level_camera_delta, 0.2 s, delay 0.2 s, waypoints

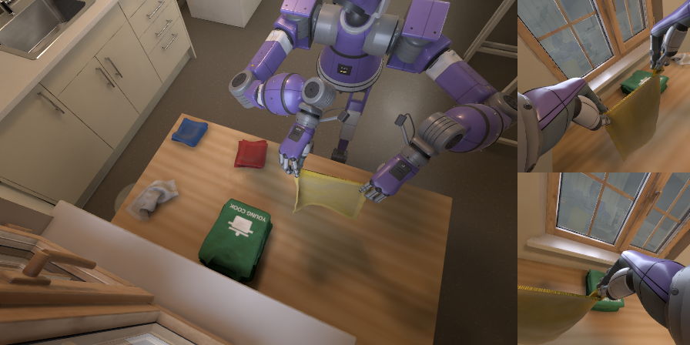R 53 698 341, 1 95 -31, -69 -22 -69, 0, tips 16 44 124, 22 53 127, 3 51 126, -13 47 122. L 237 696 275, -25 97 -1, 67 18 72, 0, tips 15 -41 124, 22 -51 126, 4 -46 125, -12 -47 122. Base. Camera 1816, -7 90 44, 100 8 0

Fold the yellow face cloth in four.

R496501476501530494500t506543471i496470484m502485492r500500500 L497502477500509500500t507457473i495529484m501511493r500500500 B500500500
